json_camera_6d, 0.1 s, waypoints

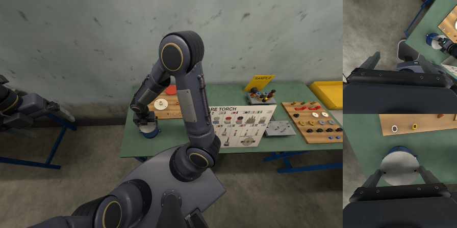R -150 66 719, 0 52 86, 100 -3 2, 107. L -408 42 390, 0 52 86, 85 -45 27, 110. Base. Head -32 59. Camera 765, 0 -52 -86
{"right": {"position": [-0.150, 0.066, 0.719], "rotation": [-0.040, -0.856, 0.516, 0.999, -0.033, 0.022], "gripper": 0.107}, "left": {"position": [-0.408, 0.042, 0.390], "rotation": [-0.524, -0.729, 0.440, 0.852, -0.449, 0.270], "gripper": 0.110}, "base": [0.000, 0.000, 0.000], "head": [-0.552, 1.028]}

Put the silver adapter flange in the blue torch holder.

{"right": {"position": [-0.149, 0.066, 0.723], "rotation": [-0.039, -0.857, 0.514, 0.999, -0.032, 0.023], "gripper": 0.098}, "left": {"position": [-0.408, 0.042, 0.390], "rotation": [-0.524, -0.730, 0.439, 0.852, -0.449, 0.271], "gripper": 0.110}, "base": [0.000, 0.000, 0.001], "head": [-0.539, 1.019]}
